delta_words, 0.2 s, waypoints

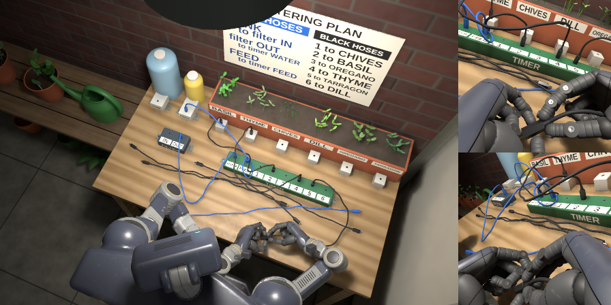R 123 1445 349, -85 52 -8, -8 2 100, 0, tips 15 39 124, 24 56 125, 7 53 125, -10 41 60, -21 40 54. L 110 1470 351, 80 60 4, 5 0 -100, 6, tips 18 -31 106, 18 -60 108, 6 -45 63, -10 -43 56, -22 -42 51. Base. Camera 2372, -1 91 42, 100 2 0

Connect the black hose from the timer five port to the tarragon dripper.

R right 0t500503499i500498499m500499500r500500500l500500501 L right 0 tipaway 0 open 16t499514502i498485500m500501507r500503503l501503503 B500500500
